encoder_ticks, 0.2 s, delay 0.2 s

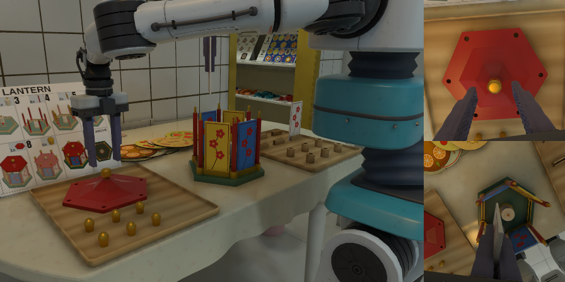R joints 108 0 -96 61 -71 94 -78, 507 29 319, -1 0 -100, -66 -75 1, 3. L joints 78 45 -88 66 85 -81 22, 561 354 102, 0 0 -100, 0 -100 0, 56. Torso joints 393. Base. Camera -203 745 391, 67 -69 -28, -71 -70 1
3279,2047,954,2739,1242,3117,1158,3,2937,2556,1047,2803,3011,1125,2300,56,393,0,0,2048

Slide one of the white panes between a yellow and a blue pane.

3269,1940,964,2614,1232,3128,1065,0,2937,2556,1047,2803,3012,1126,2300,56,393,0,0,2048
